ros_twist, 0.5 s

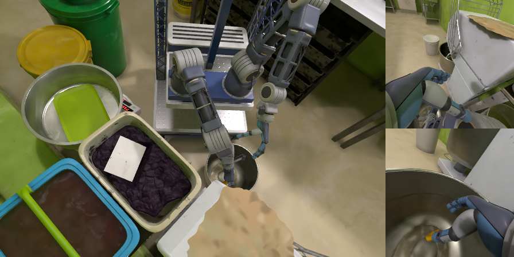R 595 169 167, 0 37 -93, 99 -15 -6, 60, tips 12 3 105, 20 76 106, 5 76 106, -8 34 55. L 590 83 692, 38 -72 -58, -70 -64 32, 81, tips 13 10 103, 18 -89 104, 3 -89 105, -11 -90 102. Camera 898 -234 1520, -41 12 -90, 3 99 12

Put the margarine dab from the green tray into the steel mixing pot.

right_twist: {linear: {x: -0.021, y: -0.002, z: 0.209}, angular: {x: 0.14, y: 0.10, z: -0.07}}
right_gripper: {position: 0.077}
right_thumb: {thumb_x: 0.000, thumb_y: -0.011, thumb_z: 0.000}
right_index: {index_x: 0.000, index_y: 0.011, index_z: 0.000}
right_middle: {middle_x: 0.000, middle_y: 0.010, middle_z: 0.000}
right_ring: {ring_x: 0.000, ring_y: 0.000, ring_z: 0.000}
left_twist: {linear: {x: 0.000, y: 0.000, z: 0.000}, angular: {x: 0.00, y: 0.00, z: 0.00}}
left_gripper: {position: 0.081}
left_thumb: {thumb_x: 0.000, thumb_y: 0.000, thumb_z: 0.000}
left_index: {index_x: 0.000, index_y: 0.000, index_z: 0.000}
left_middle: {middle_x: 0.000, middle_y: 0.000, middle_z: 0.000}
left_ring: {ring_x: 0.000, ring_y: 0.000, ring_z: 0.000}
